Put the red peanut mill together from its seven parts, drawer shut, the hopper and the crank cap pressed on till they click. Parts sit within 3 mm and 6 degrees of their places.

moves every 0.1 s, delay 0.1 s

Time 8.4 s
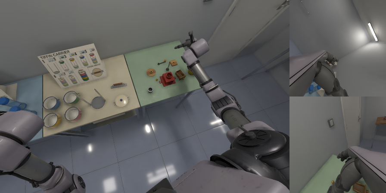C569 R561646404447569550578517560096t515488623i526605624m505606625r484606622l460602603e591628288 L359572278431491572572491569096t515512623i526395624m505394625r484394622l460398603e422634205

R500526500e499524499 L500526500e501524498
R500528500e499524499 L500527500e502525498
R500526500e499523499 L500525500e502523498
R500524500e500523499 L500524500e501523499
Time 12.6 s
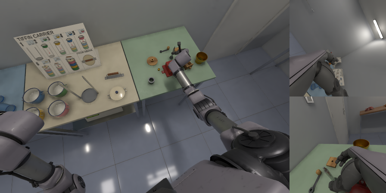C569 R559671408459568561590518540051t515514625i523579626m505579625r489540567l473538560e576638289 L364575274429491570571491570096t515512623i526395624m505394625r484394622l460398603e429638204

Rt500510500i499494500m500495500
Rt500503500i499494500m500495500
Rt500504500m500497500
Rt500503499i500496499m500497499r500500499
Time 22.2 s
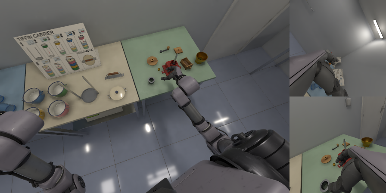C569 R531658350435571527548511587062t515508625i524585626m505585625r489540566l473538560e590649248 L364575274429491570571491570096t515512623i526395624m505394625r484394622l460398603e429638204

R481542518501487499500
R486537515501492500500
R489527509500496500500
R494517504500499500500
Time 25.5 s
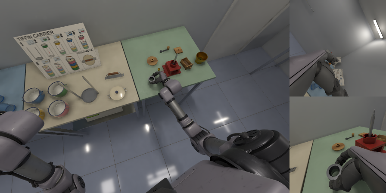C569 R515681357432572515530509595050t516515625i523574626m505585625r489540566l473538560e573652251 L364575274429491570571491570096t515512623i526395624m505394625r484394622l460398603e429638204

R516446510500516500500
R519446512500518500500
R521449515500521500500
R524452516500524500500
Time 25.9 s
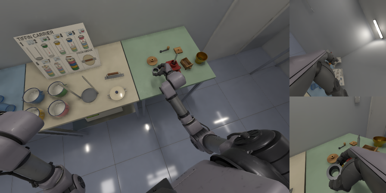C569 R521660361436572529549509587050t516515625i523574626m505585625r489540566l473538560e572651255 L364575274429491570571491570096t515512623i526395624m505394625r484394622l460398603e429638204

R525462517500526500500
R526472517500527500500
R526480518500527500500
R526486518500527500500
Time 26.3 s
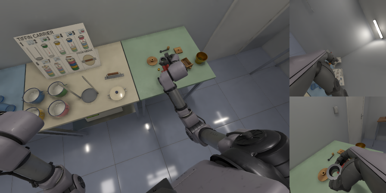C569 R532644369450572549576509564050t516515625i523574626m505585625r489540566l473538560e566650265 L364575274429491570571491570096t515512623i526395624m505394625r484394622l460398603e429638204

R526489518500528499500
R526489519500528499500
R525489519500527500500
R525490519500526500500
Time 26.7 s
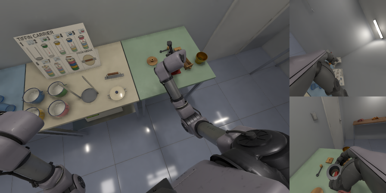C569 R543639377472572564595510531050t516515625i523574626m505585625r489540566l473538560e561646275 L364575274429491570571491570096t515512623i526395624m505394625r484394622l460398603e429638204

R521499516500522499500
R515509512500517499500
R508519506
R503525502500503500500
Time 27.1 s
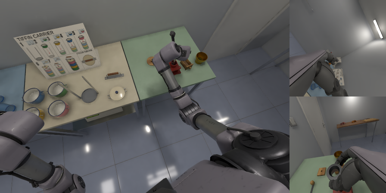C569 R552638383491572569600509503050t516515625i523574626m505585625r489540566l473538560e558641285 L364575275429491570571491570096t515512623i526395624m505394625r484394622l460398603e429638204

R501528499
R500529499
R500529500
R500528500
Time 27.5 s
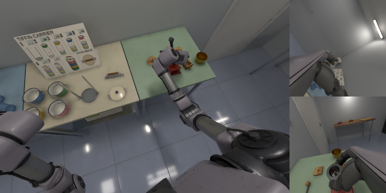C569 R553650384495572569600509497050t516515625i523574626m505585625r489540566l473538560e559643282 L364575274429491570571491570096t515512623i526395624m505394625r484394622l460398603e429638204

R500526500
R499522500
R500515500
R500507500
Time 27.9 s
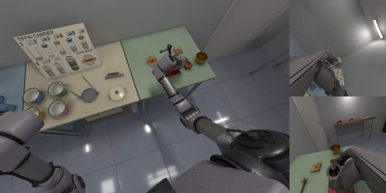C569 R553661384495572569600509497050t516515625i523574626m505585625r489540566l473538560e559645279 L364575274429491570571491570096t515512623i526395624m505394625r484394622l460398603e429638204

hold
hold
hold
hold
hold
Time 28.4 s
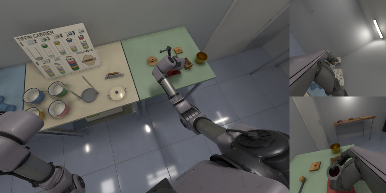C569 R553663384495572569600509497050t516515625i523574626m505585625r489540566l473538560e560645278 L364575274429491570571491570096t515512623i526395624m505394625r484394622l460398603e429638204

R500504500
R501509499500501501500
R501512499
R500512500
R500512500
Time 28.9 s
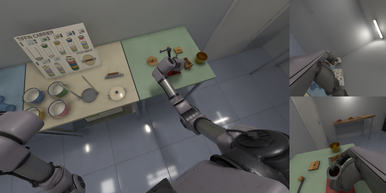C569 R554666384495572569599510497050t516515625i523574626m505585625r489540566l473538560e560645278 L364575274429491570571491570096t515512623i526395624m505394625r484394622l460398603e429638204

R500511500
R500509500
R500507500
hold
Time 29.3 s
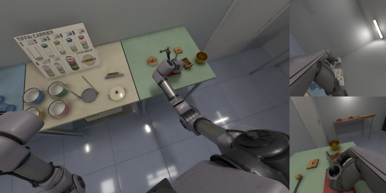C569 R554671384495572569599510496050t516515625i523574626m505585625r489540566l473538560e559645277 L364575274429491570571491570096t515512623i526395624m505394625r484394622l460398603e429638204

hold
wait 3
Rt501504500i500496500
Rt500501500i500500501
Rt500499500i500501500m500501500
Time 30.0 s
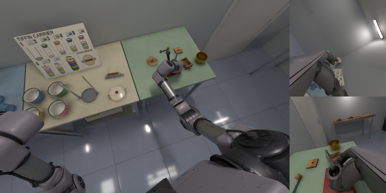C569 R554672384495572569599510496050t516515625i523575626m505585625r489540566l473538560e559645277 L364575274429491570571491570096t515512623i526395624m505394625r484394622l460398603e429638204

Rt500499500
R500501500t500498500i500500499m500502500
Ri500501500m500502500
Rt500495500i500505500m500505500
Rt500495500i501510499m500506500
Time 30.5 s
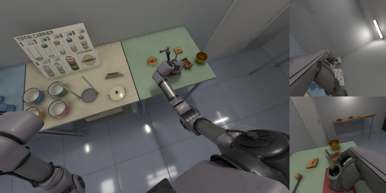C569 R554672384495572569599510496054t516513625i523576626m505587625r489540566l473538560e560645277 L364575274429491570571491570096t515512623i526395624m505394625r484394622l460398603e429638204

Ri501510499m500503500
Ri501506500
R500494496i500502500m500498500
R501485490i500499500m500497500
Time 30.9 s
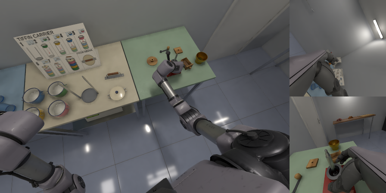C569 R554672384495572569599510496066t515508625i524587626m505591625r489540566l473538560e560645277 L364575274429491570571491570096t515512623i526395624m505394625r484394622l460398603e429638204

R501479486m500497500
R501478485m500497500
R500483488m500497500
R500489493
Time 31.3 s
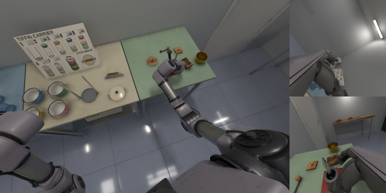C569 R554664379495572569599510497064t515508625i524586626m505588625r489540566l473538560e561647274 L364575275429491570571491570096t515512623i526395624m505394625r484394622l460398603e429638204

R500495498
hold
hold
hold
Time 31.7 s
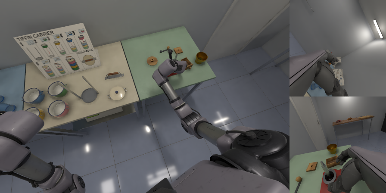C569 R554662377495572569599510497063t515508625i524586626m505586625r489540566l473538560e561647273 L364575274429491570571491570096t515512623i526395624m505394625r484394622l460398603e429638204

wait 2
R512500492499495499500t500495500i500505500m500505500
R526500486498490498500t500492500i501508500m500508500
R543501485497486497500t500489500i501511500m500511500
R549500492497484497500t500489499i501510500m500511500
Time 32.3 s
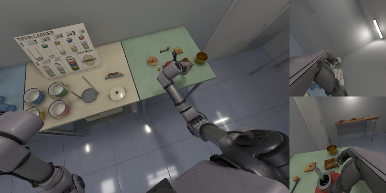C569 R561662373490573567600508505075t515502625i525592626m505592626r489540566l473538560e569648270 L364575274429491570571491570096t515512623i526395624m505394625r484394622l460398603e429638204

R552499503497483497500t500490499m500510500
R550499512497484497500i501505500
R548499518497486497500i500504499
R548500521497487497500
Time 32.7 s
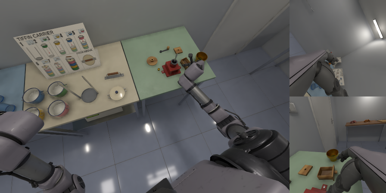C569 R581662376479577561596505528096t515491624i526602625m505603626r489540566l473538560e603639268 L364575275429491570571491570096t515512623i526395624m505394625r484394622l460398603e428638204

R548501524498487497500
R546502527498488498500
R543504530499490498500
R540506533499491498500
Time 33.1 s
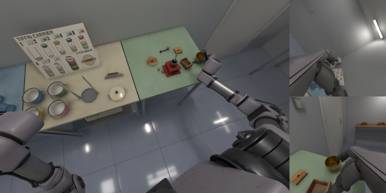C569 R600663386471579554590502544096t515490624i525600626m505603626r489540566l473538560e626618275 L364575275429491570571491570096t515512623i526395624m505394625r484394622l460398603e428638204

R537507534499492498500
R534507533499493498500
R522511525500495498500
R510515516
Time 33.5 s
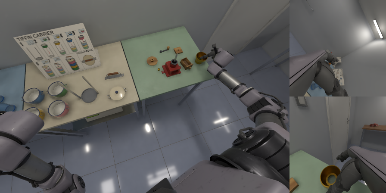C569 R614665400467581549584501555096t515490624i525600626m505604626r489540566l473538560e625614281 L364575275429491570571491570096t515512623i526395624m505394625r484394622l460398603e429638204

R502514508
R499508504
R499503501500500499500
R500502500
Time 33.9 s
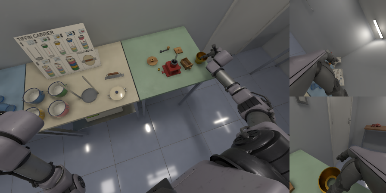C569 R616669403467581549583500556096t515490624i525600626m505604626r489540566l473538560e619619284 L364575275429491570571491570096t515512623i526395624m505394625r484394622l460398603e429638204

hold
hold
hold
R498509503
R496517506
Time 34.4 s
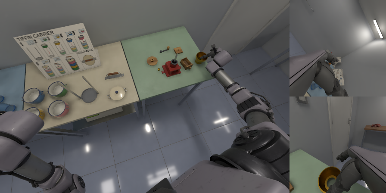C569 R616670403468581549583500556096t515490624i525600626m505604626r489540566l473538560e618620284 L364575274429491570571491570096t515512623i526395624m505394625r484394622l460398603e429638204

R494523508
R494522508
R495519507
R496514506
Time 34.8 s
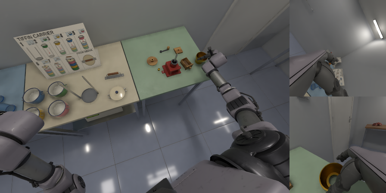C569 R614678406467581548583500556096t515490624i525600626m505604626r489540566l473538560e609626287 L364575274429491570571491570096t515512623i526395624m505394625r484394622l460398603e429638204

R498508504
hold
hold
R500500499
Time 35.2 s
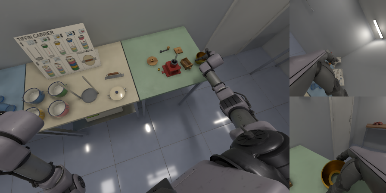C569 R613682408467581549583500556096t515490624i525600626m505604626r489540566l473538560e604627290 L364575275429491570571491570096t515512623i526395624m505394625r484394622l460398603e429638204

hold
hold
Rt501508501i501508498m500492500
Rt501510501i500501500m500482501
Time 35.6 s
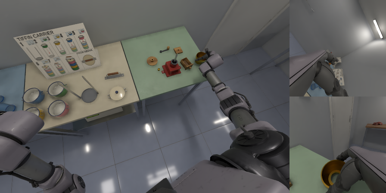C569 R613682407468581549583500556096t515490624i525600626m505604626r489540566l473538560e604627289 L364575274429491570571491570096t515512623i526395624m505394625r484394622l460398603e429638204

Rt500506501i498482504
Rt500501500i498482504m500484500
Rt501508499i498482502m500483498
Rt502515500i498482501m500483498
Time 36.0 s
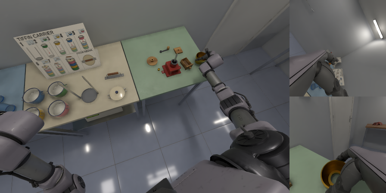C569 R613682407468581549583500556084t516492624i525592628m505591627r489540566l473538560e604627289 L364575275429491570571491570096t515512623i526395624m505394625r484394622l460398603e429638204

R500500500500500501500t502522500i498482500m500483497
Rt502525499
Rt501528499
Rt501531498
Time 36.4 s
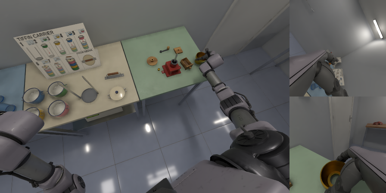C569 R613682407467581549583500556080t518494623i524590628m505589626r489540566l473538560e604627289 L364575274429491570571491570096t515512623i526395624m505394625r484394622l460398603e429638204

Rt501534498
hold
R500498500
R500485501
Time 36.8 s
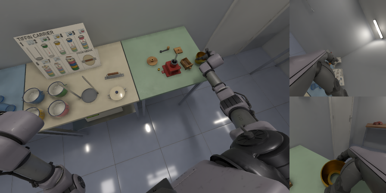C569 R613682407467581549583500556080t520497624i525592628m505591626r489540566l473538560e604627290 L364575274429491570571491570096t515512623i526395624m505394625r484394622l460398603e429638204

R498469502500499500500
R496456505500497499500
R492449508500495499500
R489447510500493500500
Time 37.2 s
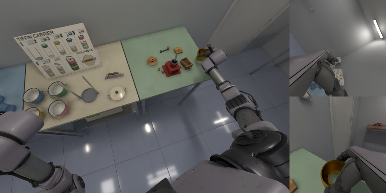C569 R612671408467581548582500557080t520497624i525593628m505591626r489540566l473538560e610623289 L364575274429491570571491570096t515512623i526395624m505394625r484394622l460398603e429638204

R488446512500492500500
R488447512500492500500
R486447511500491500500
R479450507500488499500
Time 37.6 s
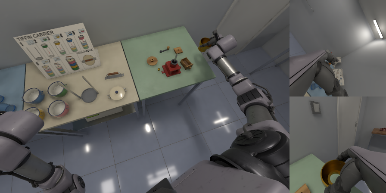C569 R607650412462581545576499565080t520497624i525593628m505591626r489540566l473538560e617614292 L364575274429491570571491570096t515512623i526395624m505394625r484394622l460398603e429638204

R471456503500485499500
R461469497501481499500
R455482491501479499500
R451492485500478499500
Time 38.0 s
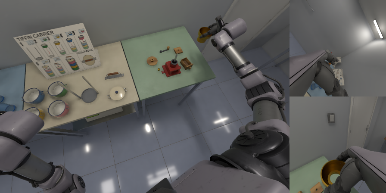C569 R595632413455581537561498579080t520497624i525593628m505591626r489540566l473538560e620606295 L364575275429491570571491570096t515512623i526395624m505394625r484394622l460398603e429638204

R451497481500479499500
R453500477500481500500
R454501472500482500500
R458501469501484500500
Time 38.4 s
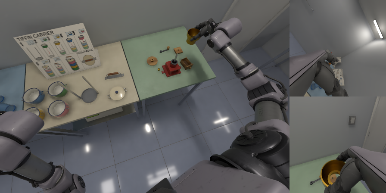C569 R574630405448582523535497593080t520497624i525593628m505591626r489540566l473538560e622606294 L364575275429491570571491570096t515512623i526395624m505394625r484394622l460398603e429638204

R461501466501486500500
R466505468500488500500
R471510472500490500500
R483518484
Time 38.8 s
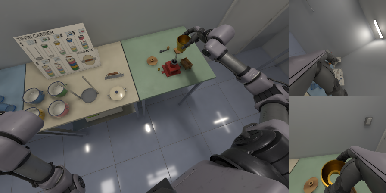C569 R558631391445582513516495599080t520497624i525593628m505591626r489540566l473538560e626604291 L364575274429491570571491570096t515512623i526395624m505394625r484394622l460398603e429638204

R494525494
R500528499
R501528500500499500500
R500528500
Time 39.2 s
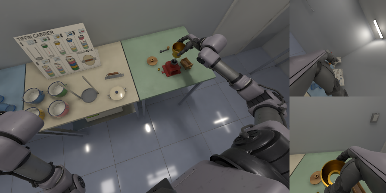C569 R554640387444582510511495599080t520497624i525593628m505591626r489540566l473538560e623612287 L364575275429491570571491570096t515512623i526395624m505394625r484394622l460398603e429638204

R500527501
R500524501
R501521500
R501515500
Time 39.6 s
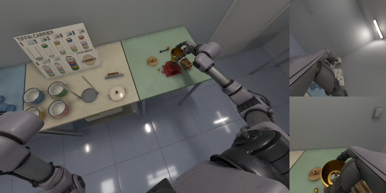C569 R554651387444582510510495599080t520497624i525593628m505591626r489540566l473538560e618620285 L364575274429491570571491570096t515512623i526395624m505394625r484394622l460398603e429638204

R500508500
hold
hold
hold
